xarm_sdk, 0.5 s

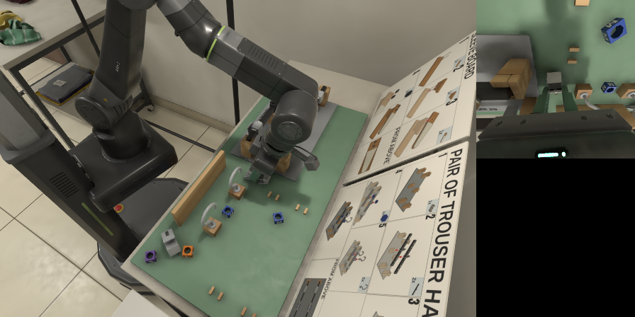R 223 -454 45, -13 31 -94, -93 -37 1, 25. Base. Camera -84 -746 630, 40 48 -78, 72 -69 -5
arm.set_servo_cartesian([222.9, -453.5, 45.1, 179.7, 19.7, -68.7])
arm.set_gripper_position(192)
base.move(0.0, 0.0, 0.0)

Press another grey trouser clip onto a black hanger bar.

arm.set_servo_cartesian([240.1, -442.0, 115.8, 179.5, 15.9, -68.7])
arm.set_gripper_position(2)
base.move(0.1, 0.1, 0.0)
